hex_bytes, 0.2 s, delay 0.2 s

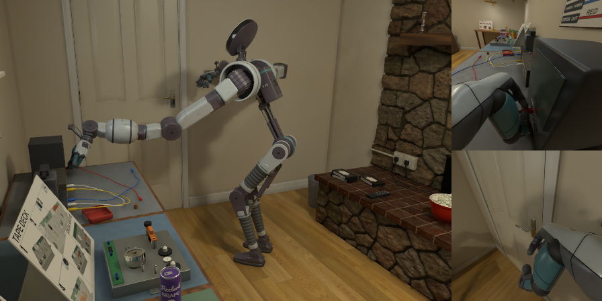R -186 333 2915, -34 82 -46, -79 1 61, 14, tips 24 35 133, 26 83 135, 9 55 93. L -806 631 1803, -49 82 -30, -52 0 85, 0, tips 22 -43 133, 27 -69 137, 8 -56 79. Base. Camera 1446, 0 28 96, 100 -1 0

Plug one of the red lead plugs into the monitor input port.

800800800800800800E2D8008008008008008008008008008057FF803800800800FFF800800800800800800800800800800800800
